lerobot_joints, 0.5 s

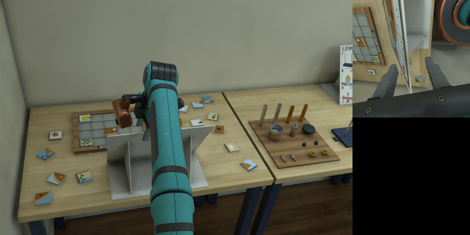R joints -3 -28 105 11 93 -107, 383 61 282, 15 20 -97, -92 -34 -21, 50. Base. Camera -489 56 1010, 79 -9 -61, -6 -100 7
{"j1.pos": -3.2, "j2.pos": -27.7, "j3.pos": 105.3, "j4.pos": 11.3, "j5.pos": 93.1, "j6.pos": -106.6, "grip.pos": 46, "forward.pos": 0.0, "left.pos": 0.0, "turn_left.pos": 0.0}

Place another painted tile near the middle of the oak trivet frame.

{"j1.pos": -9.9, "j2.pos": -23.9, "j3.pos": 99.9, "j4.pos": 0.1, "j5.pos": 103.5, "j6.pos": -103.5, "grip.pos": 46, "forward.pos": 0.0, "left.pos": 0.0, "turn_left.pos": 0.0}
